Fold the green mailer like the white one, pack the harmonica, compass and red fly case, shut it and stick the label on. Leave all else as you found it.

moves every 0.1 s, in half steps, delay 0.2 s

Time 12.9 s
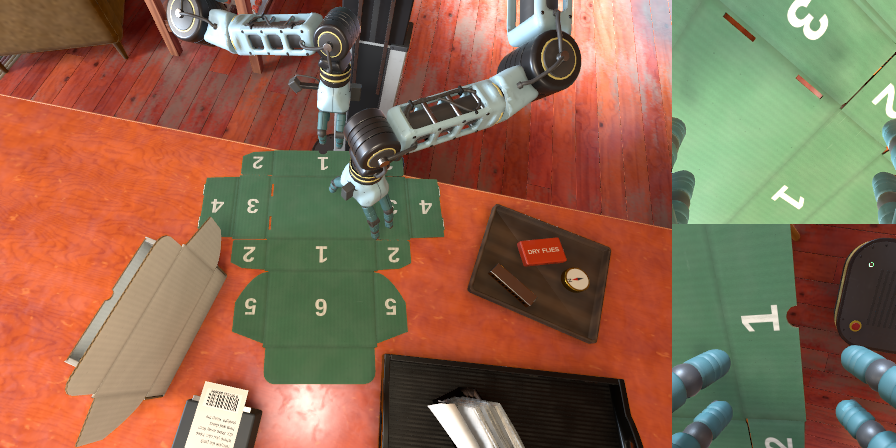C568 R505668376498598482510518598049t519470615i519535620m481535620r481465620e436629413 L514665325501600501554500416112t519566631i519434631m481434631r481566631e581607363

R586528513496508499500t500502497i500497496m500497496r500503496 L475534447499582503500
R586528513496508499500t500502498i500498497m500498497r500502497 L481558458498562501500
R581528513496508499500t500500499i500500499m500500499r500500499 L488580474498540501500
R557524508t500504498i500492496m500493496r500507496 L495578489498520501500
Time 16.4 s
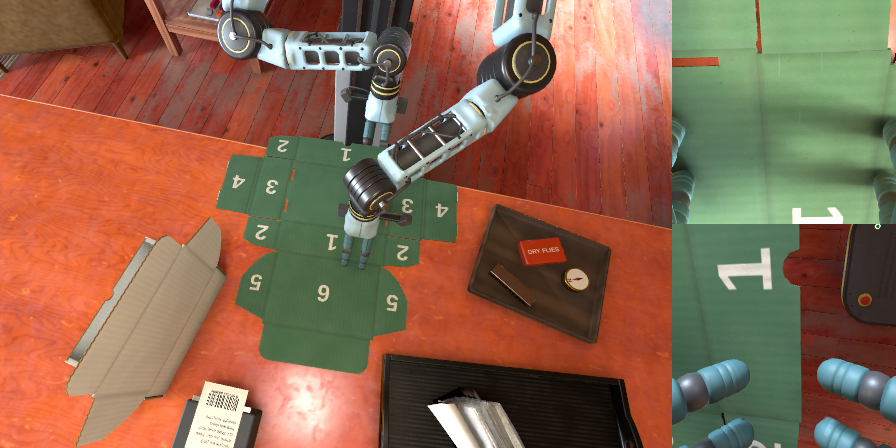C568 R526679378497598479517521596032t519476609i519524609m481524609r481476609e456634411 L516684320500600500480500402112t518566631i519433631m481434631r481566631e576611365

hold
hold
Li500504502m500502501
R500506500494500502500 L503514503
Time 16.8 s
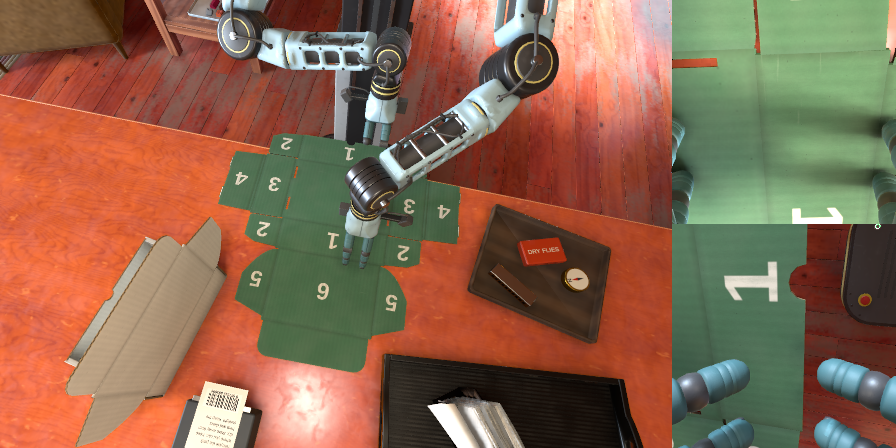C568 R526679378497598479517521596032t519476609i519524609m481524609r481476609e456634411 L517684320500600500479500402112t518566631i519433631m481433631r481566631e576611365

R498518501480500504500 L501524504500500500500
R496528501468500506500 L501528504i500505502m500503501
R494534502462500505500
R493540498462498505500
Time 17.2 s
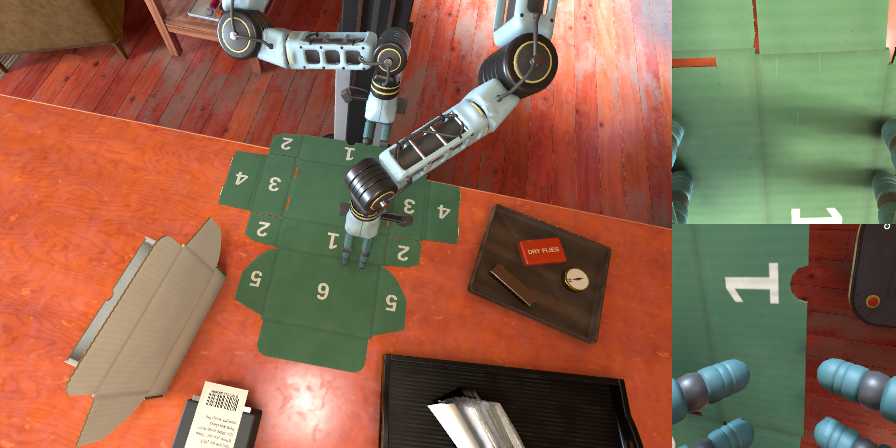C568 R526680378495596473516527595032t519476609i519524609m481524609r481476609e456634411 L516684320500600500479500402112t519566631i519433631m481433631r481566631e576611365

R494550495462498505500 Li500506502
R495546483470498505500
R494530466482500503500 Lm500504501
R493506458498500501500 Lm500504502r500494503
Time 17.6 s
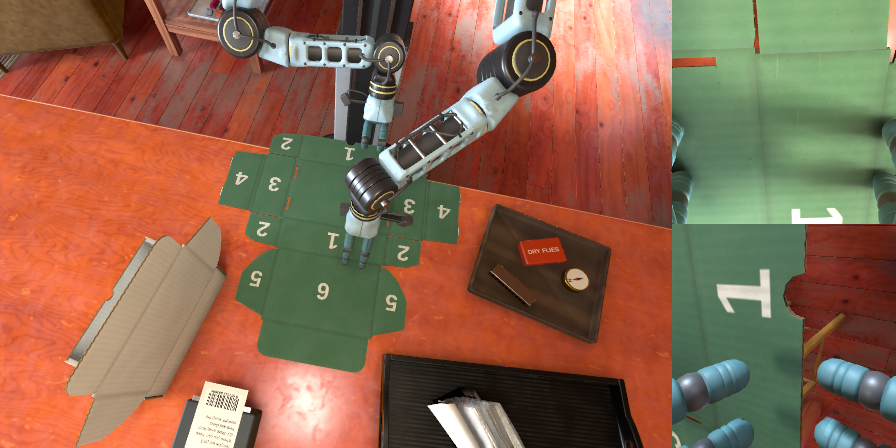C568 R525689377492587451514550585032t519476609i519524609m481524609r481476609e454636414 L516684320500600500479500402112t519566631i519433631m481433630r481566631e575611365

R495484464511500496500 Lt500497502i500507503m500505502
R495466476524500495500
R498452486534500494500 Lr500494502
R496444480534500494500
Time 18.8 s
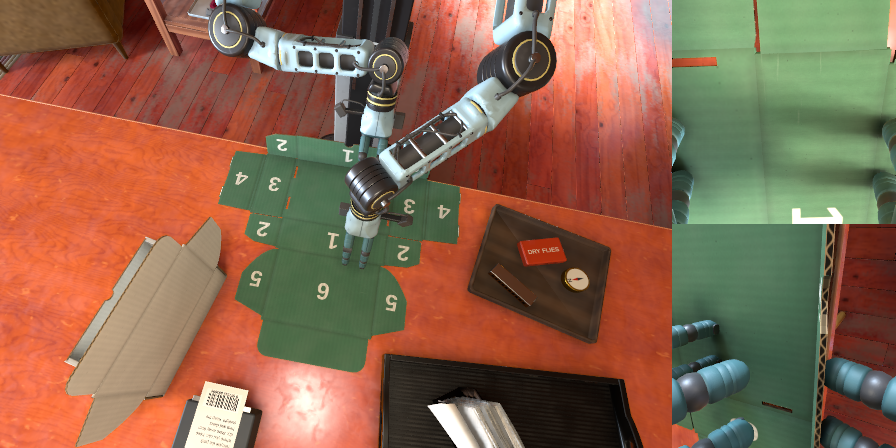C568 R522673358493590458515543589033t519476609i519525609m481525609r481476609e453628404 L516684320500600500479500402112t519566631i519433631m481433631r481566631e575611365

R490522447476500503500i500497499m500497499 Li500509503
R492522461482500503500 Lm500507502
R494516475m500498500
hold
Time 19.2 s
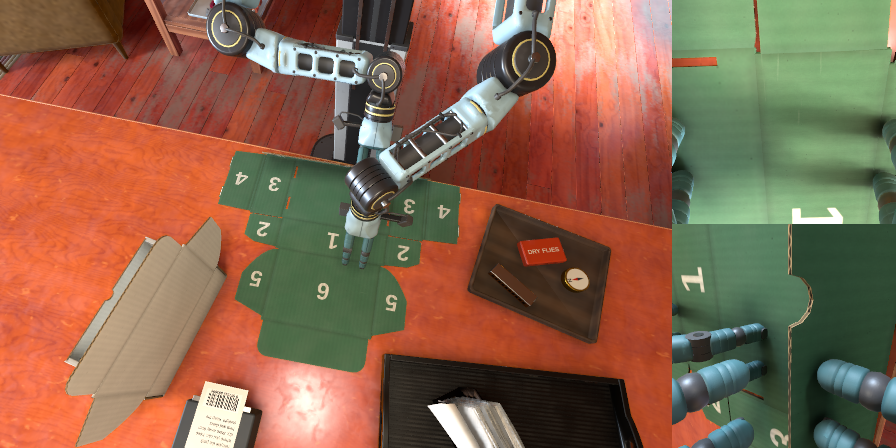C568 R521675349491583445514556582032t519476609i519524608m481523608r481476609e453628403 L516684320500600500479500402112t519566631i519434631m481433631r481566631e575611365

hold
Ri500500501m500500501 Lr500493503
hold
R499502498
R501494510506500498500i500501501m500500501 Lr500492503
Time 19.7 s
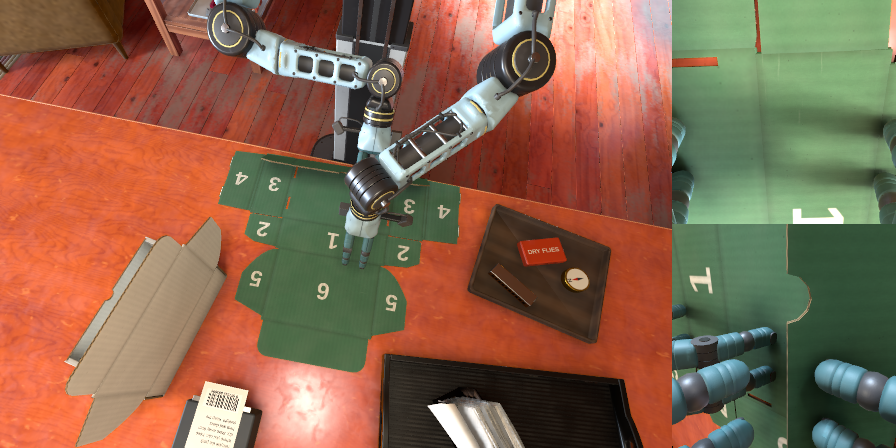C568 R520676348490582443513557581031t519476609i519523608m481523608r481476609e453627403 L516684320500600500479500402112t519566631i519434631m481434631r481567631e575611365

R503484524512500498500 Li500509504
R507478542520500496500i500501501m500501501
R507476556526500496500m500501501 Lm500507503
R508464573529506493500i500501501m500501501 Lr500492503
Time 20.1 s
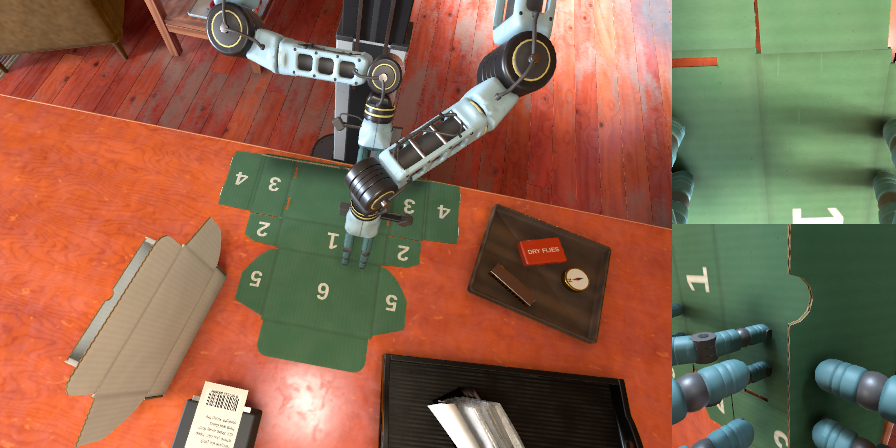C568 R521674351491584447514554583031t519476609i519523609m481523609r481476609e453627403 L516684320500600500479500402112t519566631i519433631m481434631r481567631e575611365

R503454583531516491500i500501501 Lt499496501
R485456572530544480500 Li500510503
R463468555530572474500 Lm500508502r500492503
R447480539528594468500i500500499e494540554
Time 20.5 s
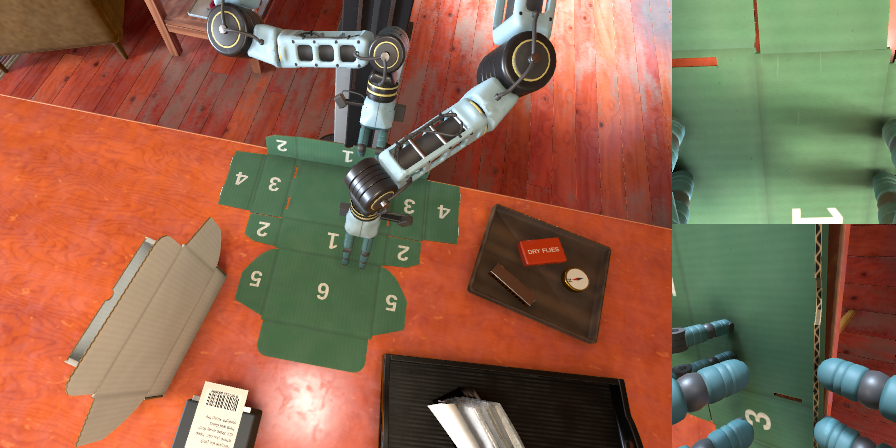C568 R522668363493592461521540589032t519476609i519524610m481524610r481476609e453629404 L516684320500600500479500402112t519566631i519433631m481433631r481566631e575611365

R438486530528604468500e492544563 Lt500496502i500510503
R433490527525610467500m500500499e491542566 Lm500508503
R430490526526612469500e473526554 Lr500491503e496502501
R429492526524612470500e447508539
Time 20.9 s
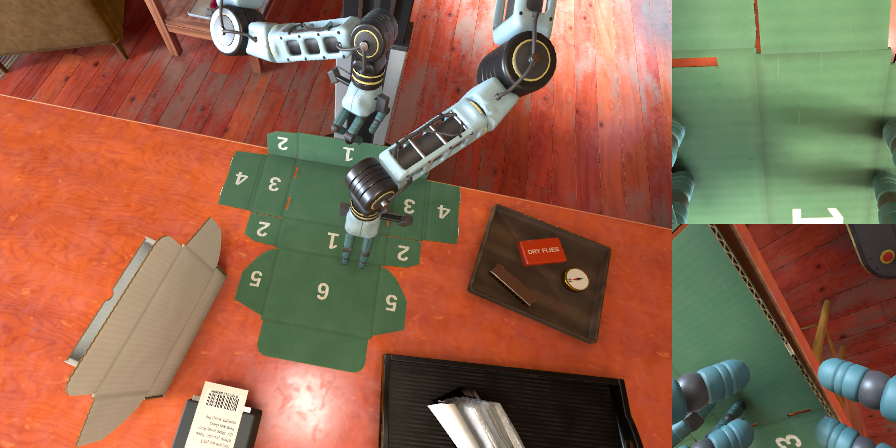C568 R512664371496598481575515564032t519476609i519524609m481524610r481476609e451636415 L516684320500600500479500402112t519566631i519434631m481434631r481567631e575611365

R427494522523612472500e423490528
R422496520518612476500e407478525 Li500511504
R417498515514612479500e398468527
R414502512512614484500e394456531 Lr500491503
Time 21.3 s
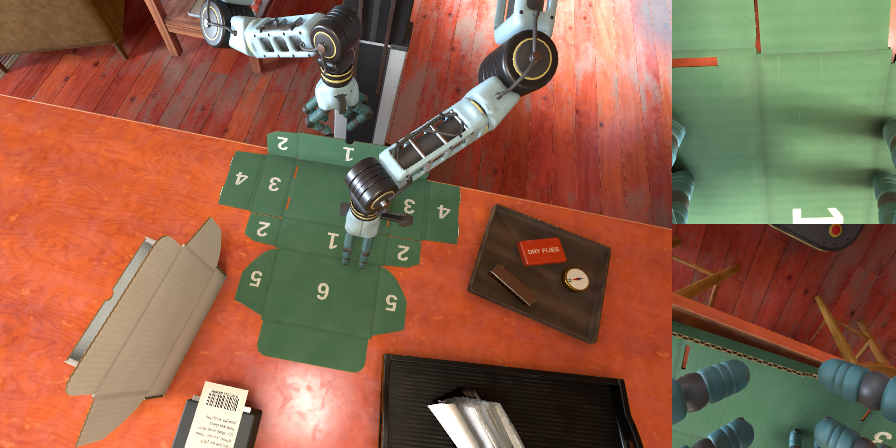C568 R500662376506600493600495504032t519476609i519524609m481524609r481476609e440636421 L516684320500600500479500402112t519566631i519434631m481434631r481566631e575610364

R409506509511614488500e403456538
R405508504509616495500e425468548
R400512502508616500500 Lt500495502m500508504
R399514500507616502500
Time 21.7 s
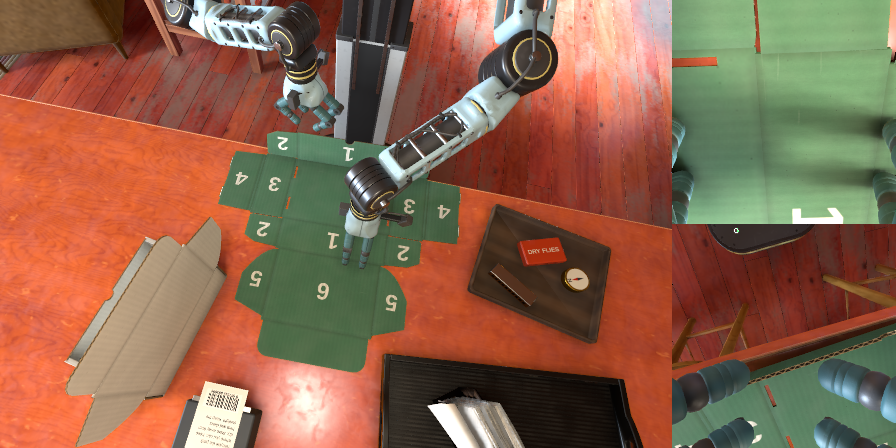C568 R487663378509599494585489448032t519476609i519524609m481524609r481476609e427631426 L516684320500600500479500402112t519566631i519433631m481434631r481566631e575610364

R403522497506610505500
R420546493501584504500 Lt499495502m500509503r500491503
R441574485499554504500
R466600471496518501500
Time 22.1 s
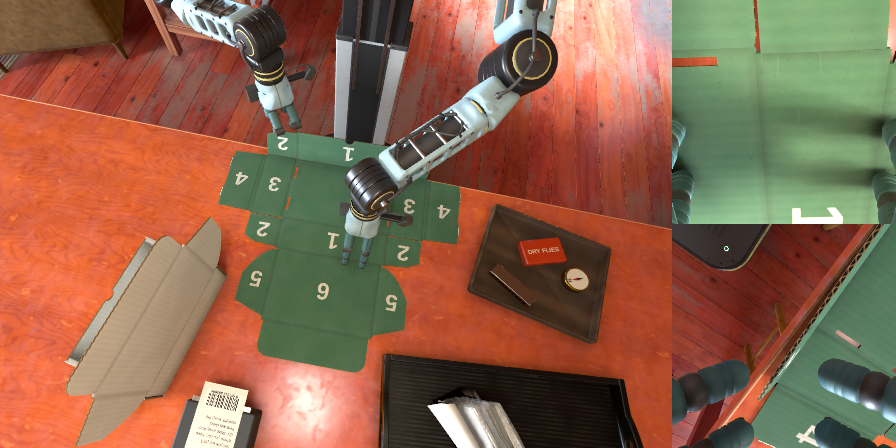C568 R469667377504600492529492405032t519476609i519524609m481524609r481476609e418628438 L516684320500600500479500402112t519566631i519434631m481433631r481566631e575610364

R482608455496490501500
R490582447494474500500
R494542441494466500500 Lm500509503
R504510438491452497500
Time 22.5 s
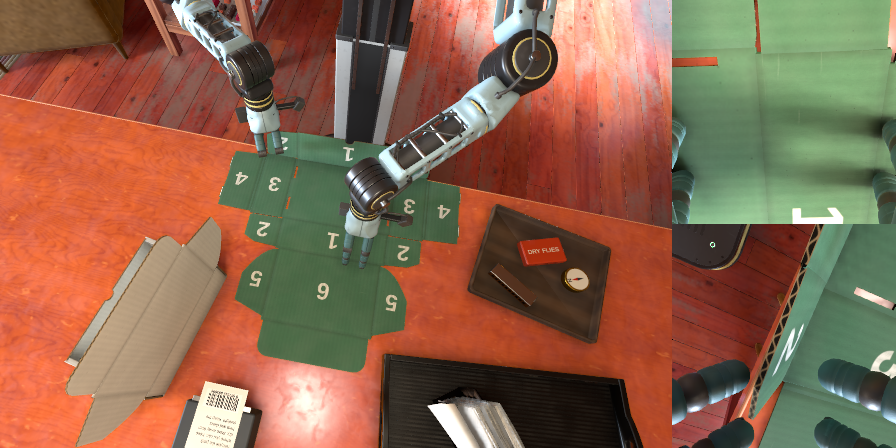C568 R464683372503600491526490404032t519476609i519524609m481524609r481476609e420630440 L516684320500600500479500402112t518566631i519434631m481434631r481566631e575610364

R515496433490436495500 Li500512504
R531490432489420493500 Lt500495502
R546486433489410491500
R568480443489402491500
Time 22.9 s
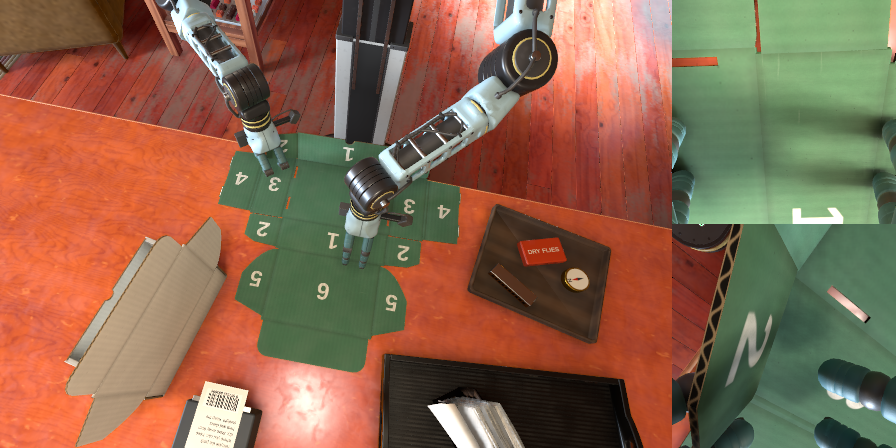C568 R466684361509599488556485419033t519475609i519524609m481524609r481476609e421629432 L516684320500600500479500402112t518566631i519434631m481434631r481566631e575610364

R584476455490398488500
R596482470492414488500
R598490486493438485500
R592496505495462485500t500501500 Lm500510503
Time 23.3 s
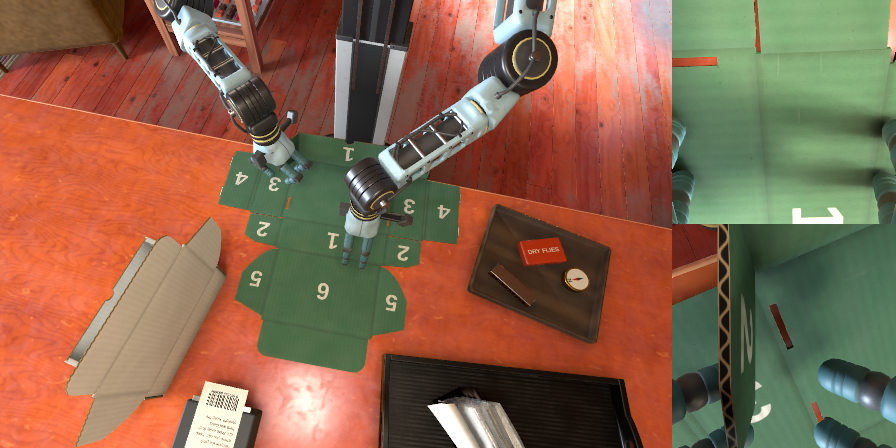C568 R479680353522597491590477462033t519475609i519524609m481524609r481476609e425627422 L516684320500600500479500402112t519566631i519434631m481434631r481566631e575610364

R584500520496474487500 Lr500490503
R571500533496482489500
R558502539499486490500t500501500
R537502531500492492500
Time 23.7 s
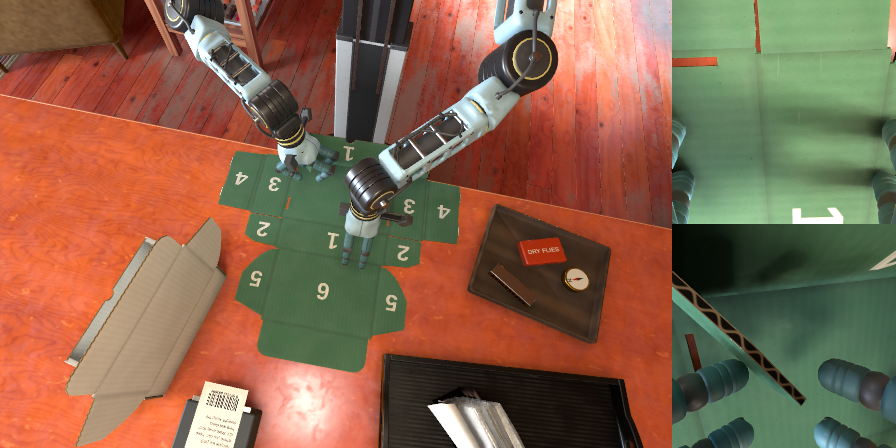C568 R494679356530595493593469481033t519475609i519524609m481524609r481476609e430629419 L516684320500600500479500402112t519566631i519434631m481434631r481566631e575610364

R518502517
Lr500490504
Lt499495501i500512503
hold
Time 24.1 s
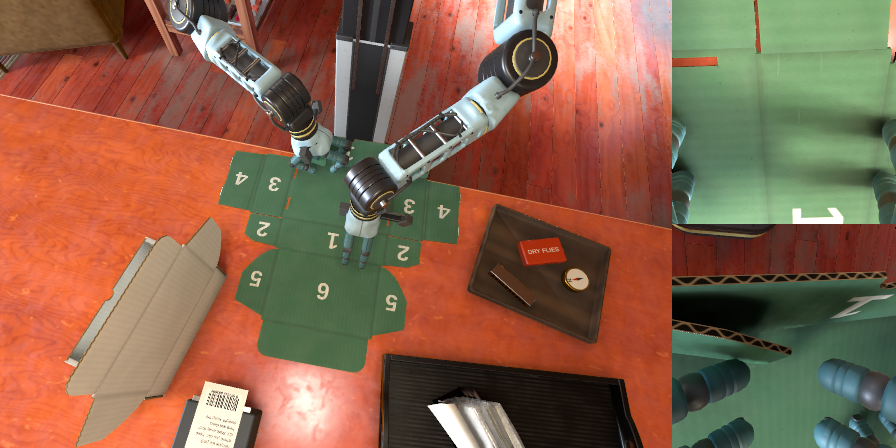C568 R498679360534594494593466485032t519476609i519524609m481524609r481476609e430631421 L516684320500600500479500402112t519566631i519434631m481434631r481566631e575610364

hold
Li500512504
Lt500495502
R501502496
Rt500499500
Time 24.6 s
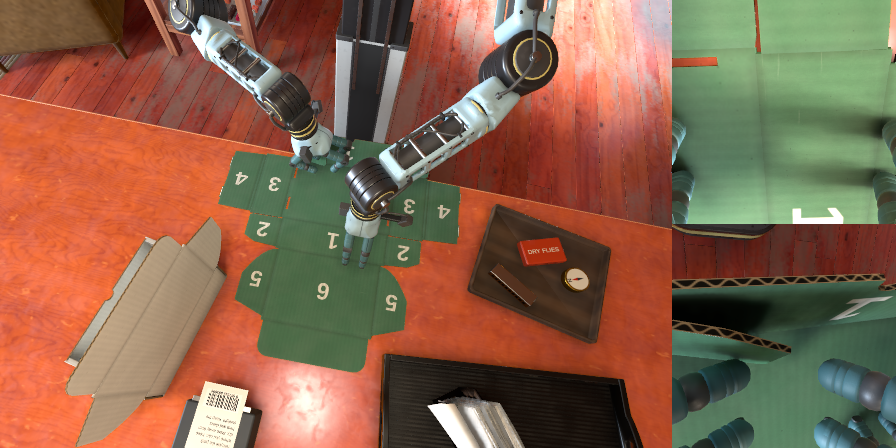C568 R498679360534594494593466484032t519476609i519524609m481524609r481476609e430631421 L516684320500600500479500402112t519566631i519434631m481434631r481566631e576610364

hold
R499502496
Lr500489503
hold
R499502498
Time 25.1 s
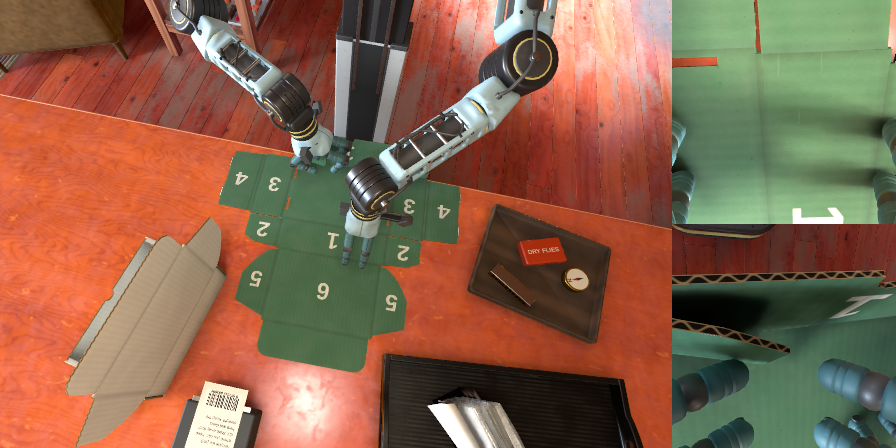C568 R498680360534594494593466484033t519475609i519524609m481524609r481476609e431631421 L516684320500600500479500402112t519566631i519434631m481434631r481566631e576610364

R485502486501502504500 Lt500495503m500510504
R460502464502510508500 Li500512505
R432498448502516512500
R409494442502518514500
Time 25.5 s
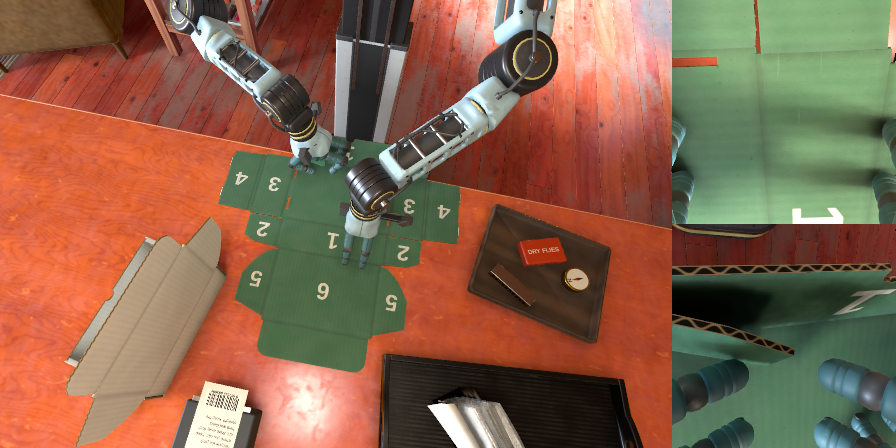C568 R496680358532594494593467483033t519475609i519524609m481524609r481476609e430630420 L516684320500600500479500402112t519566631i519434631m481434631r481566631e575610364

R400492441503512516500
R402492434503500518500 Li500513504
R408498426503490518500 Lr500490504
R412502418503484516500 Lt499495501
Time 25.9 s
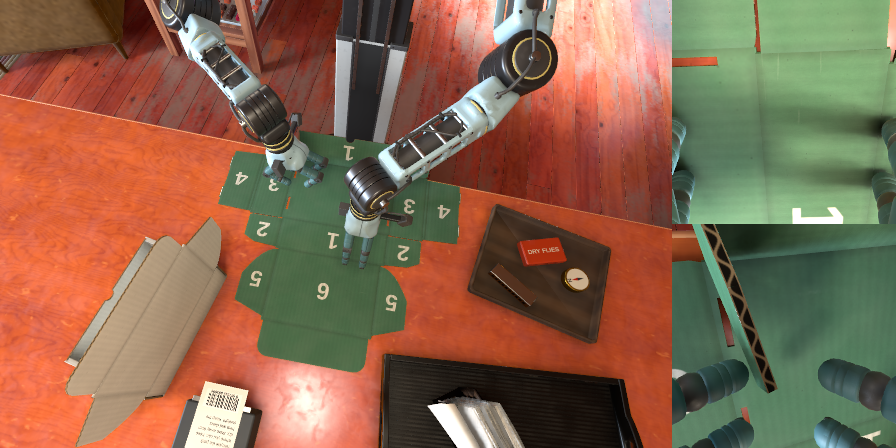C568 R482679349525597493593474475033t519475609i519524609m481524609r481476609e428627418 L516684320500600500479500402112t519566632i519434632m481434631r481566631e575610364

R412510418503486516500
R412516418502490514500 Li500512503
R421530426502494514500
R437548438501498510500
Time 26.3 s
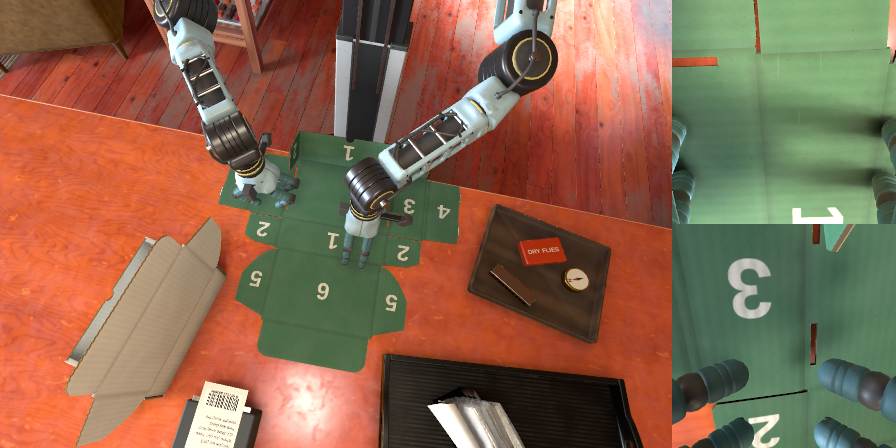C568 R466679336517599497597483482033t519475609i519524609m481524609r481476609e429622409 L516684320500600500479500402112t518566631i519434631m481434631r481566631e575610364

R458554459500500508500 Lm500511503r500490503
R480542477
R498524488
R506514494
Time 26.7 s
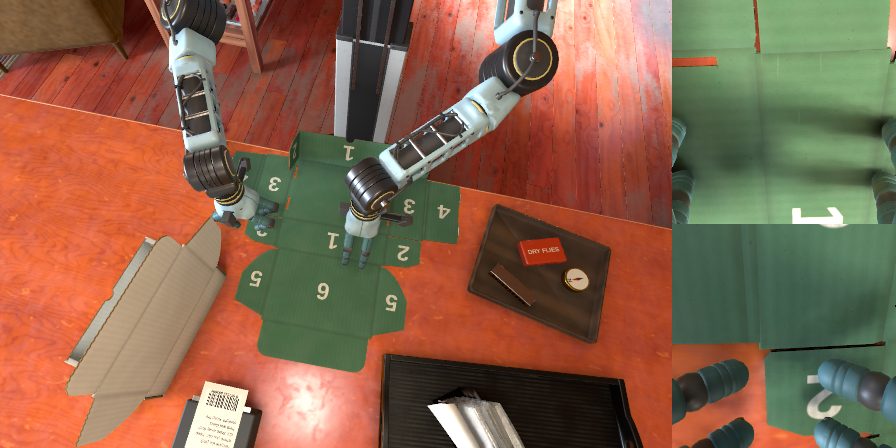C568 R456686327512599499598488484033t519475609i519524609m481524609r481476609e436617401 L516684320500600500479500402112t518566631i519434631m481434631r481566631e576610364

R513508496
R517504495
R520502496
R520502496 Li500513504
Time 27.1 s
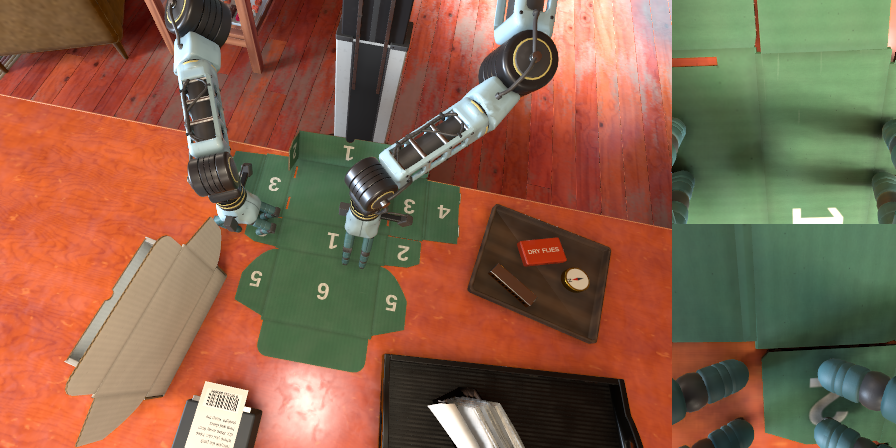C568 R457688326511599498598489484033t519475609i519524609m481524609r481476609e439618400 L516684320500600500479500402112t518566631i519434631m481434631r481566631e576610364

R518500497t500501500
R511496496 Lt500496502
R508490498 Lm500511504
R508480498499500496500t500501500r500501500 Lr500491503
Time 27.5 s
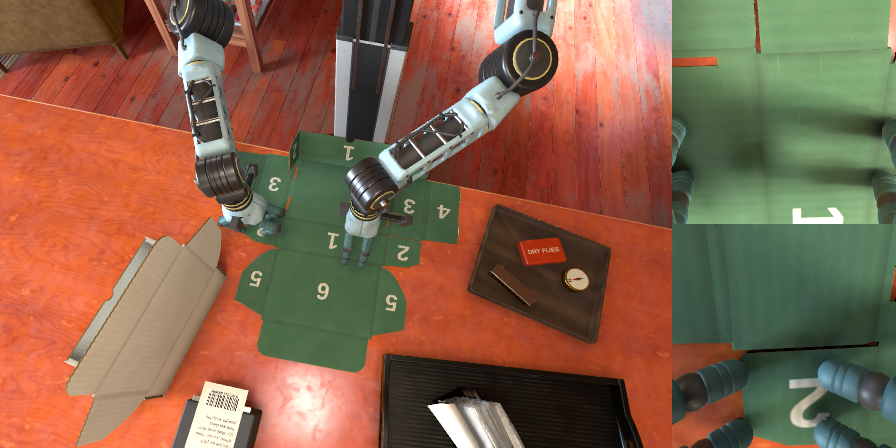C568 R460688325510599498598490484033t519475609i519524609m481524609r481475609e440618399 L516684320500600500479500402112t518566631i519434631m481434631r481566631e576610364

R510470497498500494500 Li500513505
R515460495499500490500
R525450494498500488500t500502499i500497499m500497499r500503499
R537444493498500486500t500504498i500494498m500494498r500507497
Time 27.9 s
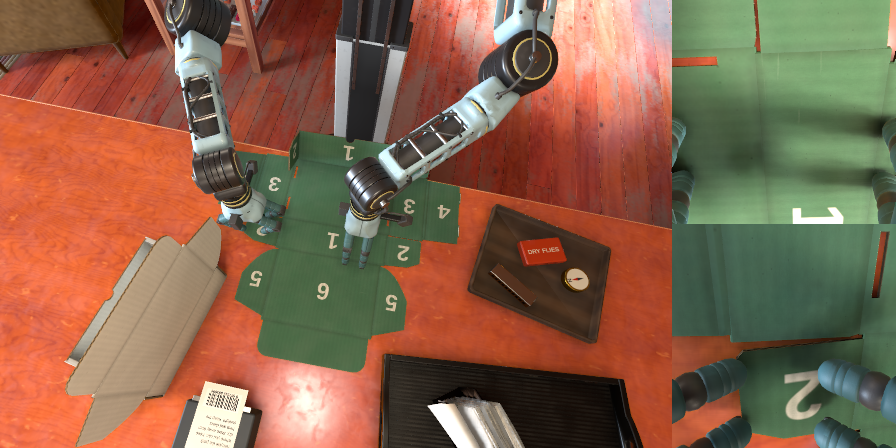C568 R460684325513599498598487484034t519474610i519524609m481524609r481474610e438617400 L516684320500600500479500402112t519566631i519434631m481434631r481566631e576610364

R553444490497498482500i500495498m500495498r500506497 Li500513504
R567450488497500476500
R579464486497500470500r500504499 Lt499495501
R585482484496500466500t500503500r500505499
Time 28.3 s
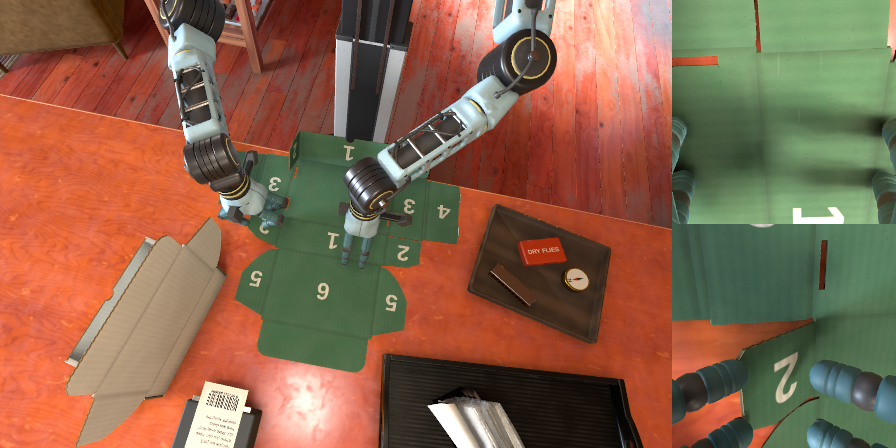C568 R466673324522597496596478484027t519476608i519520607m481519607r481476608e436616400 L516684320501600500479500402112t519566631i519434632m481434631r481566631e575610364

R585504484495500464500m500501500
R581524485495500462500t500499501i500502501m500502501r500500501
R571542486493500463500 Li500512503
R559556488493500463500t500495502i500503501m500502501r500496502 Lm500510503
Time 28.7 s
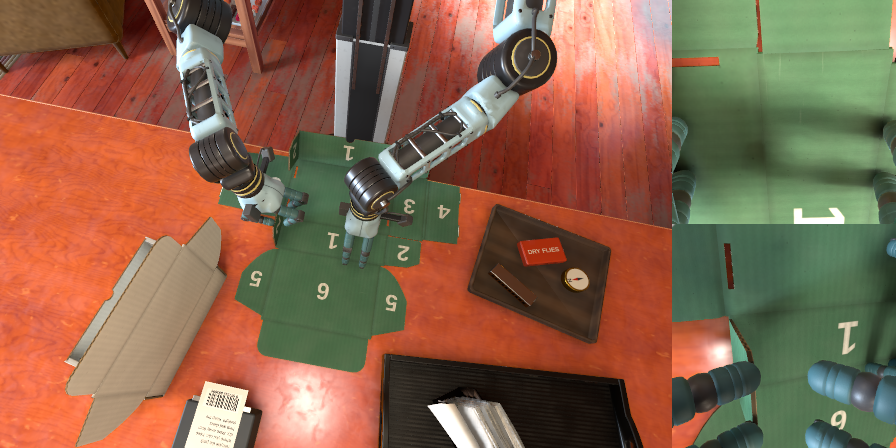C568 R481669322540591494590459485021t519482607i519519607m481520607r481482606e441617399 L516684320500600500479500402112t518566630i519435632m481435631r481567631e575610364

R545560490494500466500t500498502i500497501m500497501r500499502 Lt500495502i500511503
R534554494496500472500t500496501i500503501m500504501r500495502 Lr500490504
R522544495496502480500t500496501m500504501 Lm500510504
R510530497i500504501r500497501
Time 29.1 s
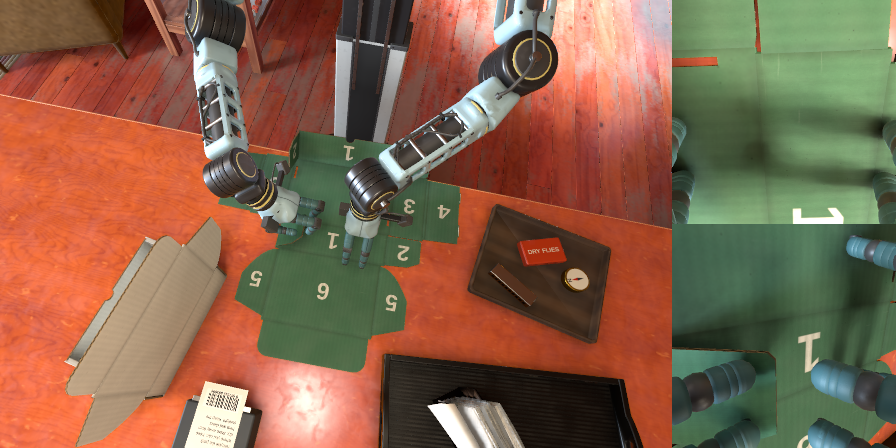C568 R490678320557582491581442487026t519479609i519520608m481520608r481479608e446621399 L516684320500600500479500402112t518566631i519434631m481434631r481566631e576610364

Rt500497501 Lt500495503
R499506498
Lr500490503
Lm500510503
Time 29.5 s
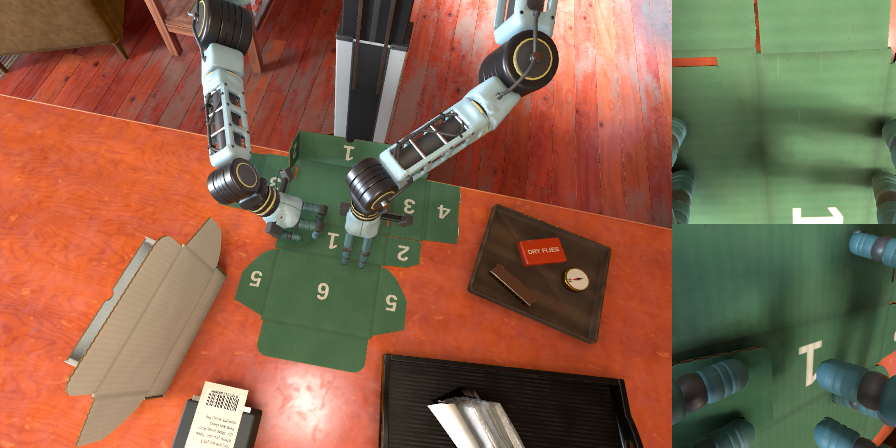C568 R491682320561579490578439487033t519475609i519524609m481524609r481476609e448622399 L516684320499600500479500402112t519566631i519434631m481434631r481566631e576610364

R497496499t500496503i500504503m500504503r500496503 L501522502t500491500i500513502m500511501r500489501
R484470501501500510500t500481515i500517517m500517517r500483517 L498494501499496498500t500487500i500514501m500514500r500487500
R466444504503500518500t500465521i500528521m500527521r500472521 L498460501500490500500t500488500i500513500m500513500
R450438507504500526500t500463516i500528517m500528517r500472517 L511434507500490500500t500487500i500513500m500514500r500487500
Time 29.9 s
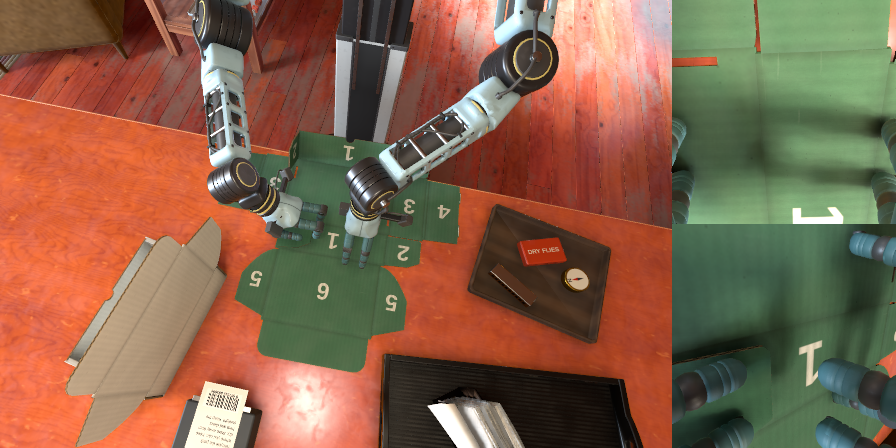C568 R491681320560579490578439487037t519473612i519526611m481526611r481474611e448622399 L516684320500600500479500402112t519565631i519435630m481434630r481565631e576610364

R442450516504500528500t501474508 L529418520t500489500i500511500m500512500r500489500
R448454520506500532500i500513502m500513502r500487502 L545418530t500489496i500512495m500512495r500489497
R456452526505498536500t500502500m500507501e467472494 L552422532500496500500t500488489i500512490m500513489r500488491
R469448528507496542500 L552432534502488499500t500483483i500516484m500517483r500486485
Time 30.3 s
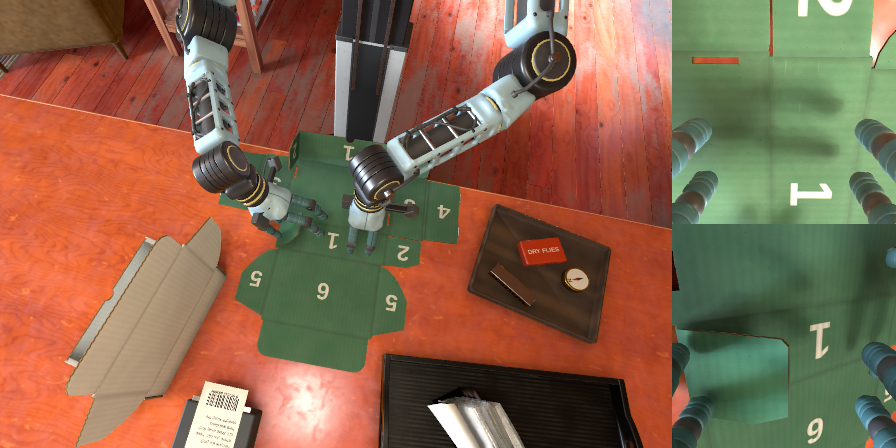C568 R481671321546588492587453485106t519435632i519557631m481557631r481443631e439620401 L519672322500600499483499401076t519546631i519453630m481453630r481547631e584607363

R478448532507494544500t499503499 L550442535502478499500t500486485i500515485m500515485r500485484
R491454532504484539500 L547456536504464501500t500490489i500512488m500511488r500487487
R502464533501472531500 L545468538504452501500t500497496i500508492m500507493r500490491
R514476531498458521500 L545482543504440501500t500498497i500503496m500502497r500497496
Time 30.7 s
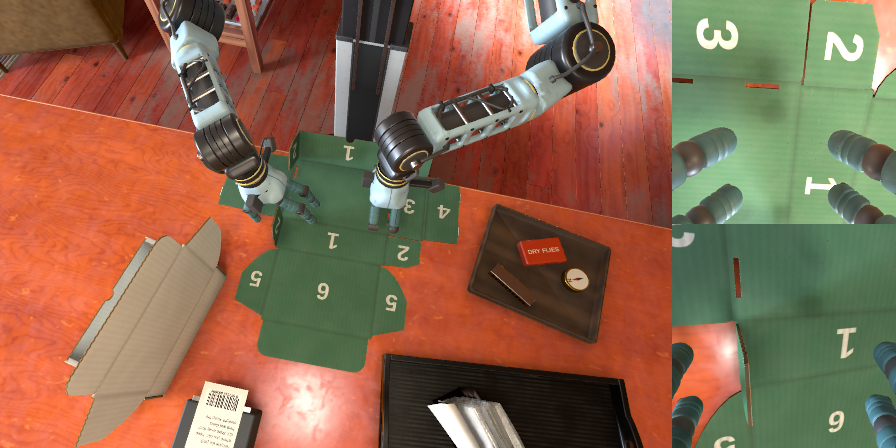C568 R477663326524597496596476487106t518439631i519561631m481561631r481439631e435615400 L528662327500600499494499400041t519528613i519471614m481471614r481530615e596604364

R522488531498448513500 L543490545504432501500t500498498i500502498m500502498r500498498
R526494530497442509500 L541496544503426503500t500496498i500505498m500505498r500496498
R527496532496440508500 L541500544505422503500t500490494i500515491m500516491r500484491
R527496532496438508500 L541500544505420503500t500497499i500504498m500504498r500496498e550502526
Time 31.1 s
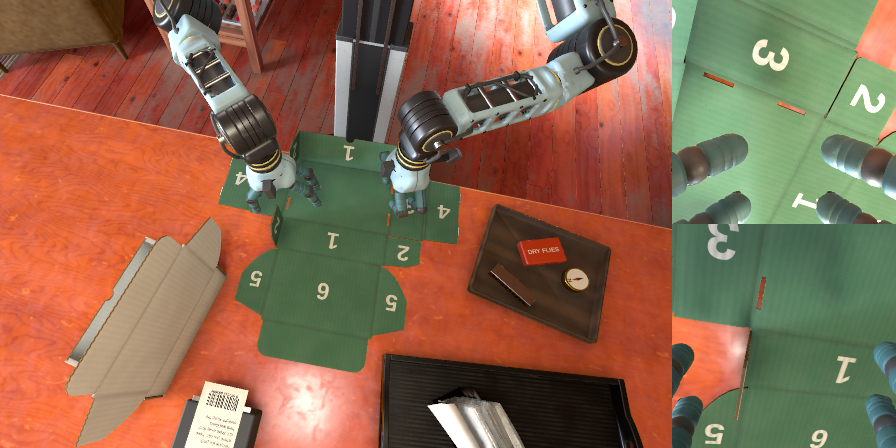C568 R479660331514599499598486515106t518439631i519561631m481561631r481439631e435614399 L535659334498600501532501405033t519525610i519475610m481475610r481525610e605605367

R527496532497438505500 L541500544504420501500t500502501i500496501m500496501r500503501
R526496530497440505500 L539500545503422501500t500505502r500508503
R526496530497440505500 L539502545503422501500
R526496530495440506500 L536504543503422503500
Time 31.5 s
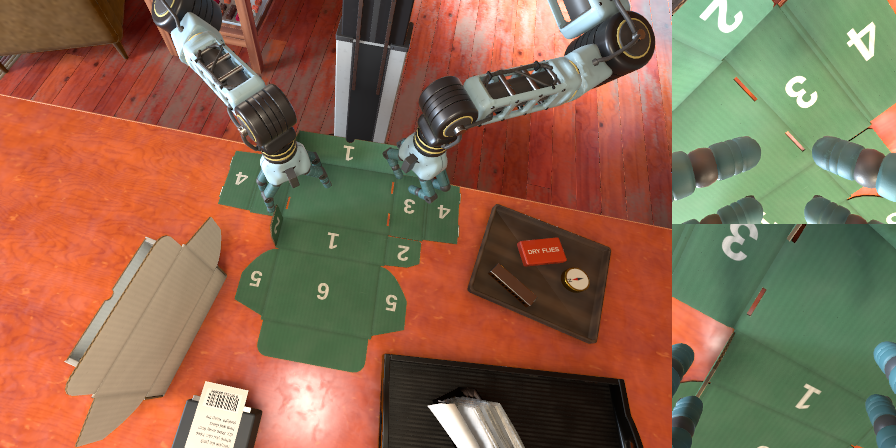C568 R484660336510599502587490549106t518439631i519561631m481561631r481439631e435613398 L542659341496600501571504430029t519523609i519478608m481478608r481522609e614606372

R527496532496440508500 L533506540505420503500
R527496532496440508500 L529506539504420501500
R524498530496440508500 L526508538503422501500
R523502528495444506500 L523510535503422501500
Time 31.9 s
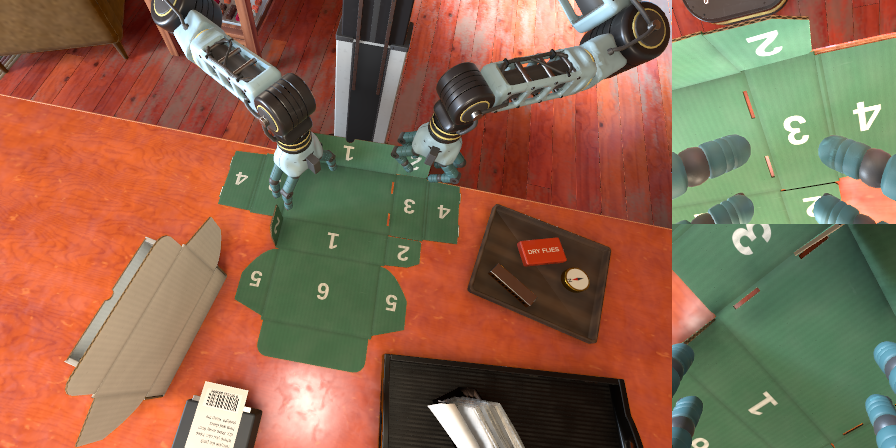C568 R488659341505600502564495576106t518439631i519561631m481561631r481439631e435612398 L548660348494600501595506470032t519524609i519476609m481476609r481524609e621606378

R521508527497448505500 L521512533501422502500
R518518524497454503500 L516512533501420502500
R515526521499462503500 L514514531500420500500
R510540518499470503500 L511516530500422500500
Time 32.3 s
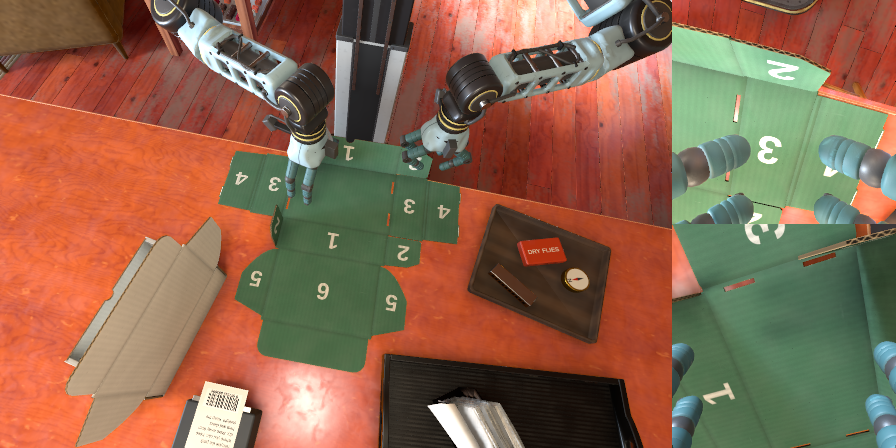C568 R492660345501600501537499593106t518439631i519561631m481561631r481439631e436612397 L552662353493600498599507515032t519524609i519476609m481476609r481524609e626606383

R507550515499476503500 L511518528500422500500
R504560511498482501500 L509518529500422500500
R503566510500488500500 L508518527500420500500
R501572510500490500500 L508518527500420500500
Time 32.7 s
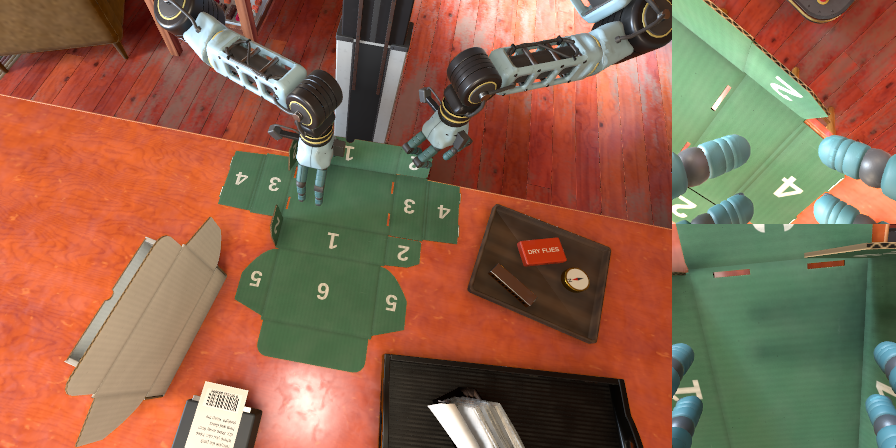C568 R494667347500600500523500597106t518439631i519561631m481561631r481439631e436614398 L554665357494600496584507553032t519524609i519476609m481476609r481524609e628607386

R500572508500492500500 L508520525500426500500
R500562506 L505532515500450500500e500510508
R499548504 L502544506499476503500
R499540503 L499552496
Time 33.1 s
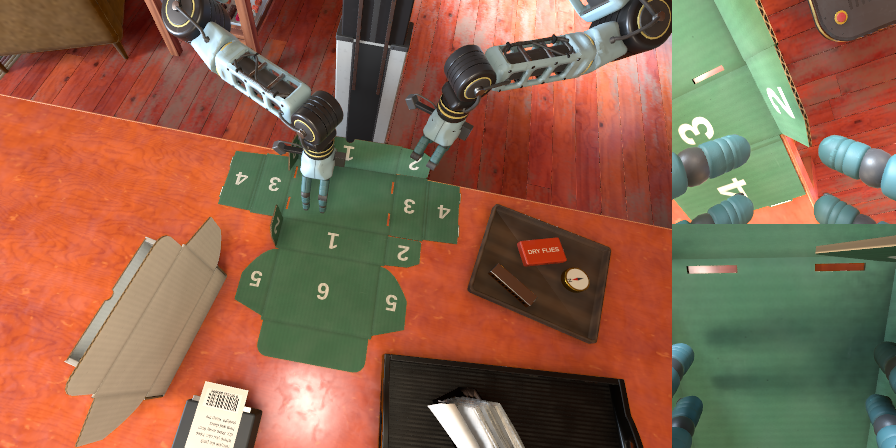C568 R494679348500600501517499599106t518439631i519561631m481561631r481439631e438617400 L555668361497600494553507585032t519524609i519476609m481476609r481524609e629609389

R499534503 L498552494496502501500
R499524503 L497538497498504501500
L497520499498504501500
hold
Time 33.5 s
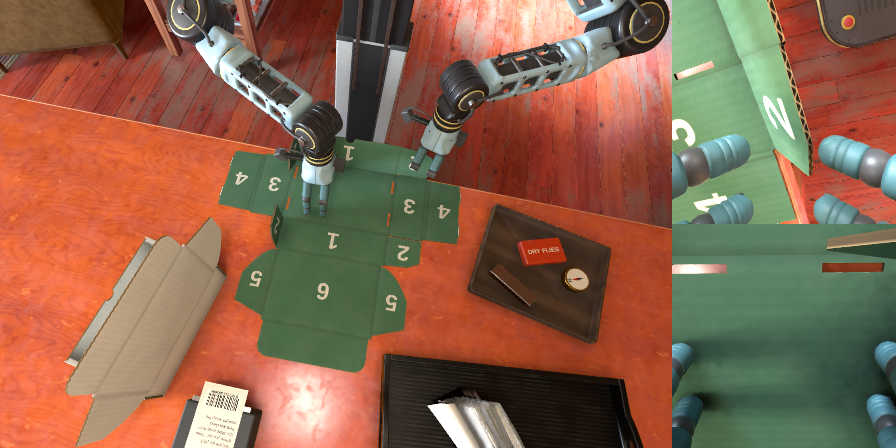C568 R494684348500600500517500599107t518439631i519562631m481562631r481439631e439619401 L555676361496600492548508587032t519524609i519476609m481476609r481524609e629611390

Rt500501500
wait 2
R497524503m500498501
Ri500498501r500501501
L496500495
hold
